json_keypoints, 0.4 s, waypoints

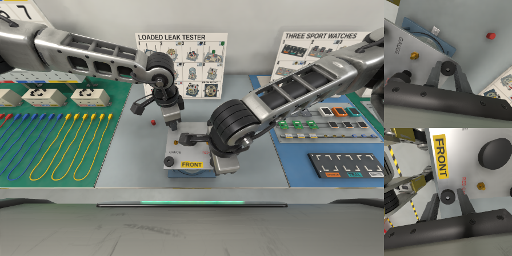R 230 -70 142, 0 0 -100, 99 14 0, 40. L 369 70 143, 0 0 -100, 95 32 0, 29. Base. Head 0 58. Camera 109 0 528, 53 0 -85, 0 -100 0
{"right": {"points": [230.0, -69.5, 262.4, 200.0, -74.0, 142.5, 259.2, -65.8, 142.2]}, "left": {"points": [369.2, 70.4, 263.0, 392.3, 77.9, 142.9, 346.1, 62.1, 143.0]}, "base": [0.0, 0.0, 0.000], "head": [0.000, 1.012]}

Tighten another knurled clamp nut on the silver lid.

{"right": {"points": [229.2, -70.0, 262.3, 215.6, -96.7, 142.3, 242.7, -43.4, 142.3]}, "left": {"points": [369.0, 69.9, 263.7, 383.8, 58.7, 143.7, 353.9, 80.9, 143.7]}, "base": [0.7, 0.0, 0.000], "head": [0.017, 1.009]}
